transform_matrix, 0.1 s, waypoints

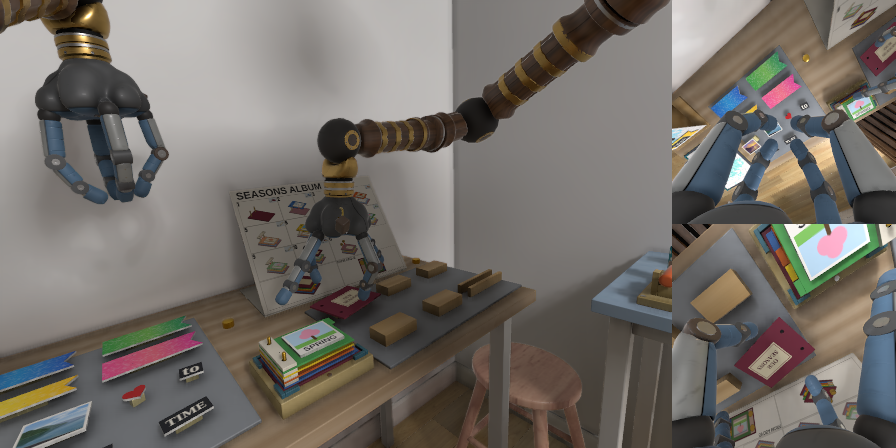R 524 131 883, 5 7 -100, 98 19 6, 106, tips 0 -62 179, 144 0 159, 0 63 179, -146 0 158. L 622 461 1111, 5 -4 -100, 14 -99 4, 34, tips 0 27 179, 27 0 179, 0 -27 179, -27 0 179. Base. Camera 32 482 1125, 79 -58 -19, -60 -80 -8
right matrix: -0.189 0.981 0.051 0.524 0.980 0.185 0.065 0.131 0.055 0.062 -0.997 0.883; gripper: 0.106; thumb: 0.000 -0.062 0.179; index: 0.144 0.000 0.159; middle: 0.000 0.063 0.179; ring: -0.146 0.000 0.158
left matrix: 0.990 0.135 0.046 0.622 0.137 -0.990 -0.038 0.461 0.040 0.044 -0.998 1.111; gripper: 0.034; thumb: 0.000 0.027 0.179; index: 0.027 0.000 0.179; middle: 0.000 -0.027 0.179; ring: -0.027 0.000 0.179
base: 0.000 0.000 0.000

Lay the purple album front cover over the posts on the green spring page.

right matrix: -0.218 0.976 -0.002 0.537 0.976 0.218 0.003 0.103 0.003 -0.001 -1.000 0.872; thumb: 0.000 -0.063 0.179; index: 0.147 0.000 0.157; ring: -0.145 0.000 0.158
left matrix: 0.990 0.135 0.047 0.623 0.137 -0.990 -0.036 0.461 0.042 0.042 -0.998 1.111; thumb: 0.000 0.027 0.178
